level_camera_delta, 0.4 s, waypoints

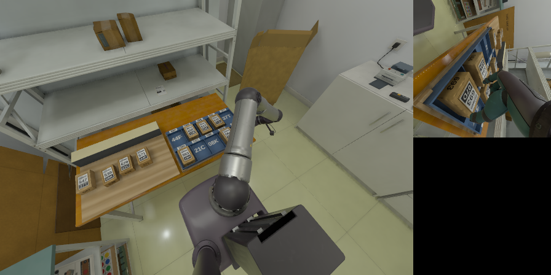R 249 772 611, -29 78 55, -89 0 -46, 56, tips 15 0 124, 15 97 126, 6 45 62, -10 43 56, -22 42 51. Base. Camera 1618, 0 83 56, 100 0 0

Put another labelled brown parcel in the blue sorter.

R403482469500500500506t500494500i500501499m500498510r500498507l501497506 B500500500
